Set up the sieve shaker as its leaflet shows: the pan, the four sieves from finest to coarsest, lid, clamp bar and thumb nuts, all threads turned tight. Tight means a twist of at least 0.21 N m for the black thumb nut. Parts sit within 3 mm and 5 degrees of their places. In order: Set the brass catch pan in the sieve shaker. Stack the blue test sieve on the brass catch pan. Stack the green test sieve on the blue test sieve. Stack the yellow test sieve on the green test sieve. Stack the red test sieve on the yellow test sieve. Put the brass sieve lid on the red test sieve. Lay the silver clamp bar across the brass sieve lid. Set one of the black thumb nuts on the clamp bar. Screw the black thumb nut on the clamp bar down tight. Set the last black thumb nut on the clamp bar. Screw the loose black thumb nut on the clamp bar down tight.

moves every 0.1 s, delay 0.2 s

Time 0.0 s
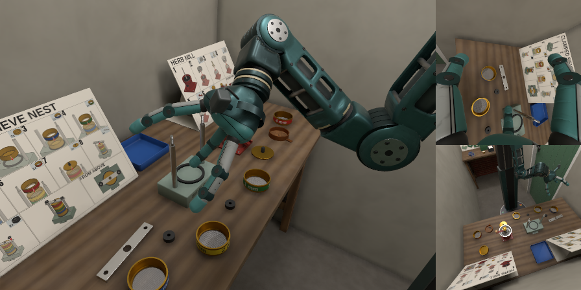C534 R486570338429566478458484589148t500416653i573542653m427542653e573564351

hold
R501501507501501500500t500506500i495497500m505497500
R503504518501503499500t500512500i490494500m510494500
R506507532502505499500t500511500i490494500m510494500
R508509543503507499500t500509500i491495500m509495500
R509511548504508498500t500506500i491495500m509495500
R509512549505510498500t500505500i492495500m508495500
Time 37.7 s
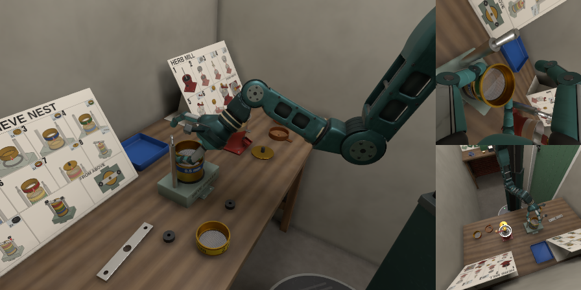C534 R481609412433560543520458589096t500446652i553531653m454527653e584584382

R500504500
R500505500
R500504500
R500503500
hold
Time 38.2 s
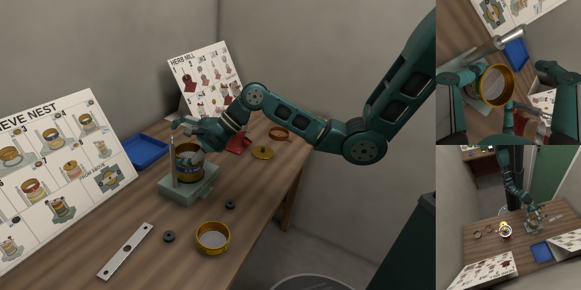C534 R481611412433560543520458589096t500446652i553531653m454527653e584585382

R501500500
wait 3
Rt500499500m503499500
Rt500499500m500500501
Ri501501500m499500500
Rt500499500i502501500m499501500
Rt500499500i503502500m499501500
Rt500498500i503502500m498501500
R501500499t500497500m497502500
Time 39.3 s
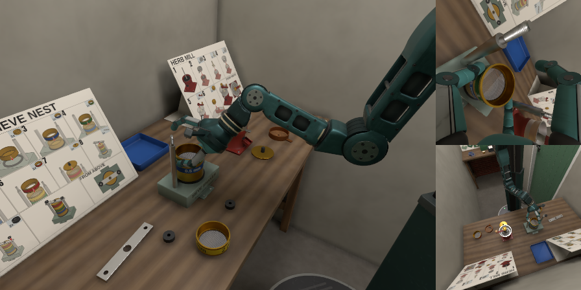C534 R481612412433560543520458589100t500444652i555532653m451528654e585585382

R507498495i501500500
R514495491t500496500i498499500m497502499
R521491486i497498500
R525489483
R529485479
R531484474500498500500
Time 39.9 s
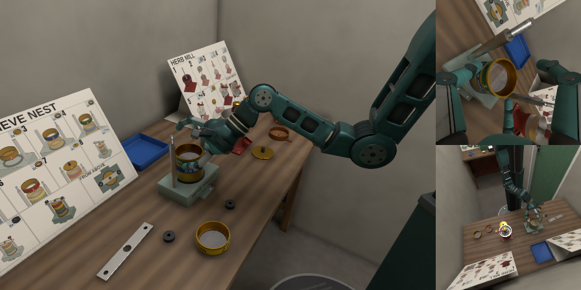C534 R487610408433560543520458589107t500439653i555532653m448530653e590586380

R526495466500493500500
R518509460499488500500
R511518456499484500500
R507523456499483499500
R506526456499483499500
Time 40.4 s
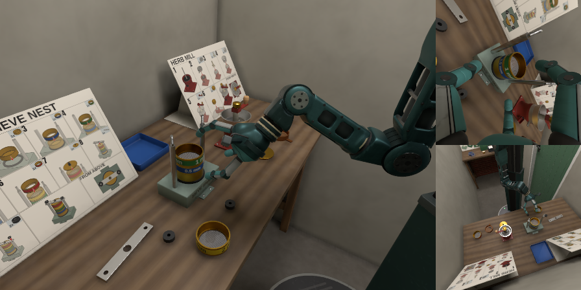C534 R501606392429560536511459590106t500439653i554531653m447531653e605587375

R505526456499482500500
R505524459499483500500
R505522463499485500500
R504517471499488499500
R503511481499492499500
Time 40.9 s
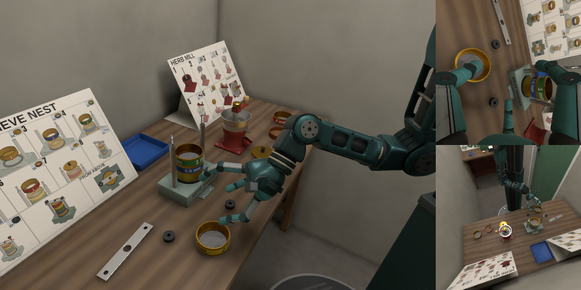C534 R505619368422561512482459590106t500439653i554531653m447531653e613586375

R501505491
hold
hold
hold
hold
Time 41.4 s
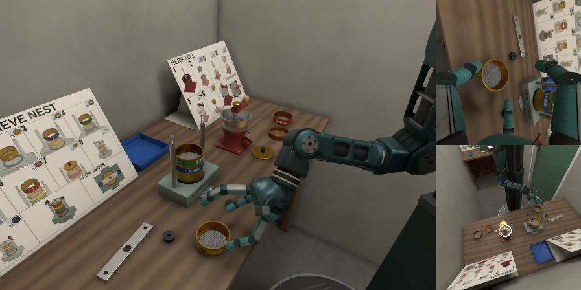C534 R507625359421562502471461587106t500439653i554531653m447531653e613586376

hold
R495507500
R489515500
R486520500
R486520500
R488517501
R491513501
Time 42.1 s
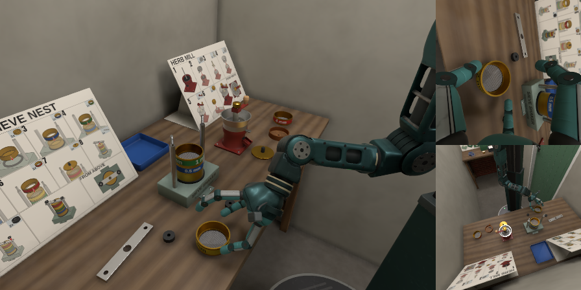C534 R503630359421562502471461587106t500439653i554531653m447531653e609586376

R496507500
hold
R500500500500499500500
hold
hold
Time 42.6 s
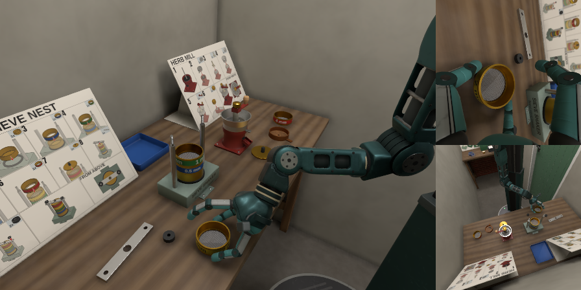C534 R499636359421562502471461587106t500439653i554531653m447531653e605587376

Rt500508500m509495500
Rm511494500
Rt500506500
Rt500504500m508495500
Rt500507500m512493499
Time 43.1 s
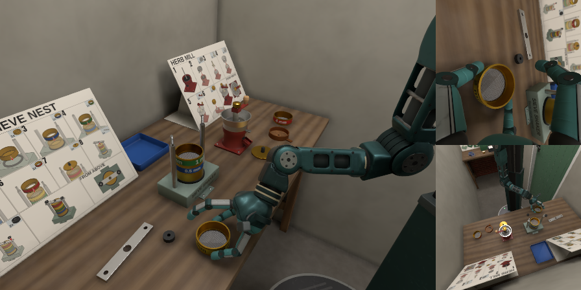C534 R499636359421562501470461587099t500444653i554531653m453527653e605587376

Rt500511499m515491498
Rt500514498m516491498
Rt500516497m517490498
Rt500518497
hold
